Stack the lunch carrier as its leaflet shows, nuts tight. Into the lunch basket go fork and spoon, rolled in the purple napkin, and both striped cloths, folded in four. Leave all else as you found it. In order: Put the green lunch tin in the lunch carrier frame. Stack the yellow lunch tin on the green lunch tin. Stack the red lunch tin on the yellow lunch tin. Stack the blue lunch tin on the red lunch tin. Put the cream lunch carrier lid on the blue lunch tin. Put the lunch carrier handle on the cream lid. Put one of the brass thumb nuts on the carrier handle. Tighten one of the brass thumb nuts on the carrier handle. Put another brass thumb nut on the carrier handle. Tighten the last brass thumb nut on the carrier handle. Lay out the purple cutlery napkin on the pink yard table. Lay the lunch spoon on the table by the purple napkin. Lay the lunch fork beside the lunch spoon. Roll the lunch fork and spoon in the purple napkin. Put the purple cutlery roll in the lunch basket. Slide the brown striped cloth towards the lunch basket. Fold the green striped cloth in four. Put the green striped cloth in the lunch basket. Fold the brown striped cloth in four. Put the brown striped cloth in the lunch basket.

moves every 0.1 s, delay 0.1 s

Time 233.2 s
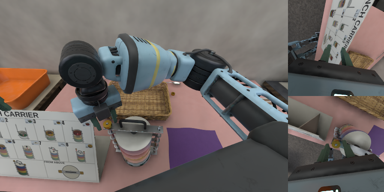C546 R469581299500600499585501553042e542544321 L407560293500600500494500600032e369512225 E482546

R503472503501496500500e507466499
R509476510500493500500e512470499
R516484518500491500500e520479501
R522492525500490500500e528494504
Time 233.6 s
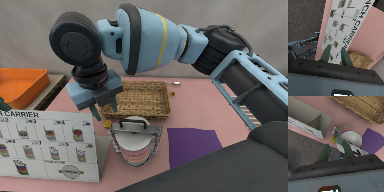C546 R472570302499600500580500560042e545530321 L407560293501600500494500600032e369512225 E482546

R527499530500489500500e530504505
R528501532500488500500e531506504
R528501531500488500500
R528502531500488500500
